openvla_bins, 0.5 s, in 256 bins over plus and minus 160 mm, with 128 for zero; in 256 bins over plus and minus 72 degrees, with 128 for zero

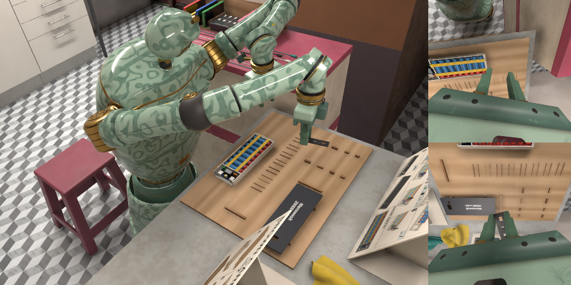R 245 -14 989, 7 77 63, 44 -60 67, 20. L 168 -138 1194, 17 70 69, 83 -48 28, 33. Base. Camera 851, -8 -75 -66

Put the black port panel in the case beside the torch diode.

113 104 114 100 66 73 23 131 129 95 138 190 154 76 128 128 128
